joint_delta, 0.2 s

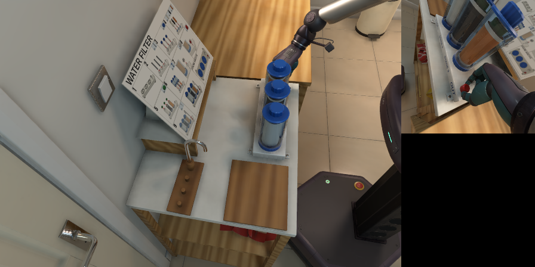R joints 92 79 52 91 -22 41 -97, 400 -288 49, 6 3 -100, 67 74 6, 9, tips 15 30 124, 15 62 125, 6 45 62, -10 43 56, -22 42 51. Torso joints 801. Base. Camera 484 546 868, 19 -54 -82, -98 -20 -9

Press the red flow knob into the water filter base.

R502497500504502497504501t500498500i500502500m500500500r500499500l500499500 B500500500
